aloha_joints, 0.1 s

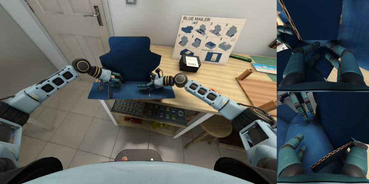R joints 47 46 -61 96 115 -34 31, 538 -31 829, 30 89 -36, 95 -32 0, 96, tips 19 -56 131, 19 56 131, -19 56 131, -19 -56 131. L joints 57 53 -60 100 95 -60 -60, 527 123 836, 21 -64 -74, 17 77 -61, 12, tips 18 14 131, 19 -14 131, -19 -14 131, -19 14 131. Torso joints 574. Base. Head 0 53. Camera 125 0 1266, 60 0 -80, 0 -100 0
[1.002, 0.932, -1.044, 1.747, 1.664, -1.050, -1.048, 0.11, 0.018, 0.014, 0.131, 0.019, -0.014, 0.131, -0.019, -0.014, 0.131, -0.019, 0.014, 0.131, 0.825, 0.799, -1.073, 1.671, 2.000, -0.588, 0.542, 0.86, 0.019, -0.056, 0.131, 0.019, 0.056, 0.131, -0.019, 0.056, 0.131, -0.019, -0.056, 0.131, 0.574, 0.000, 0.000, 0.000, 0.000, 0.923]

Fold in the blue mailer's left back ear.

[1.004, 0.929, -1.044, 1.742, 1.665, -1.051, -1.049, 0.11, 0.018, 0.014, 0.132, 0.019, -0.015, 0.132, -0.019, -0.017, 0.132, -0.019, 0.014, 0.132, 0.816, 0.797, -1.082, 1.673, 1.975, -0.565, 0.525, 0.85, 0.019, -0.056, 0.131, 0.019, 0.056, 0.131, -0.019, 0.057, 0.131, -0.019, -0.050, 0.133, 0.573, 0.000, 0.000, 0.000, 0.000, 0.923]
